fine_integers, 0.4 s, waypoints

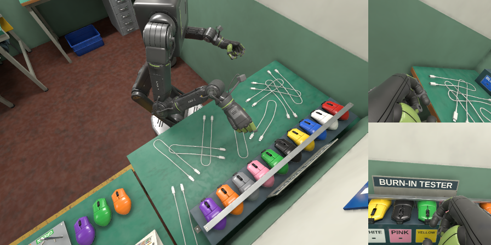R 449 -423 179, 61 5 -79, 40 -88 25, 10, tips 17 29 106, 18 65 107, 6 43 74, -10 40 66, -22 39 60. L 405 71 95, 51 -72 -48, -82 -57 -1, 9, tips 17 -30 107, 18 -64 108, 6 -44 74, -10 -40 66, -22 -39 60. Base. Camera 262 -808 855, -13 47 -87, 99 16 -5
44935,-42308,17886,27786,7294,9670,1004,1736,2889,10640,1776,6463,10743,611,4322,7415,-1013,4032,6576,-2163,3900,5997,40482,7099,9476,20879,-10934,12492,932,1741,-2950,10657,1784,-6406,10801,626,-4360,7421,-1008,-4012,6615,-2169,-3931,5977,0,0,0

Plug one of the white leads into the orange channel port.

32238,-49306,12779,30363,286,8206,994,1692,2855,10614,1771,6466,10742,553,4331,7396,-1018,4036,6568,-2096,3904,6042,40444,7088,9491,20885,-10925,12488,943,1751,-2949,10679,1779,-6418,10807,624,-4358,7410,-1015,-3951,6576,-2145,-3930,5982,-24,-2,-3
